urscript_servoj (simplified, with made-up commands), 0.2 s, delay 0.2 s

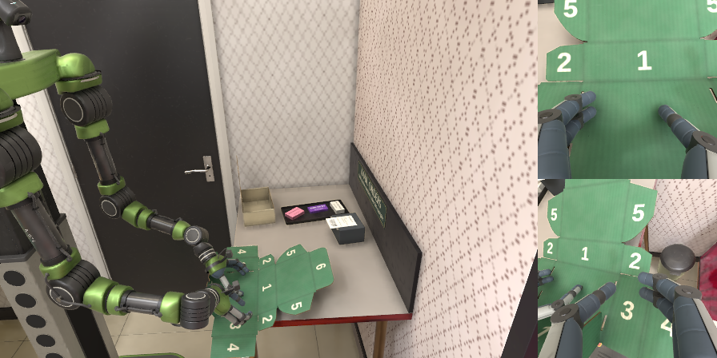R joints 13 3 86 63 -88 44, 571 -166 946, 56 34 -75, 33 -93 -18, 30, tips 0 -24 146, 12 23 147, -12 23 147. L joints -21 -4 84 42 -38 63, 550 26 882, 72 0 -70, -9 -99 -9, 85, tips 0 52 145, 12 -50 147, -12 -50 147. Torso joints 776. Base. Camera 693 -974 1797, -2 89 -45, 100 -2 -6
right: servoj([0.2219, 0.0557, 1.4951, 1.0909, -1.5385, 0.7734])
right: rq_move(194)
right: set_thumb([0.000, -0.024, 0.146])
right: set_index([0.012, 0.023, 0.147])
right: set_middle([-0.012, 0.023, 0.147])
left: servoj([-0.3726, -0.0732, 1.4658, 0.7367, -0.6690, 1.1027])
left: rq_move(83)
left: set_thumb([0.000, 0.052, 0.145])
left: set_index([0.012, -0.050, 0.147])
left: set_middle([-0.012, -0.050, 0.147])
set_torso([0.776])
set_base([0.000, 0.000, 0.0000])

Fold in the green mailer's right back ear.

right: servoj([0.2448, 0.2205, 1.0731, 1.4461, -1.1980, 0.7956])
right: rq_move(195)
right: set_middle([-0.012, 0.024, 0.147])
left: servoj([-0.3860, -0.0592, 1.4347, 0.6827, -0.6576, 1.1375])
left: rq_move(76)
left: set_thumb([0.000, 0.055, 0.146])
left: set_index([0.012, -0.051, 0.147])
left: set_middle([-0.012, -0.051, 0.147])
set_base([0.000, 0.000, -0.0001])
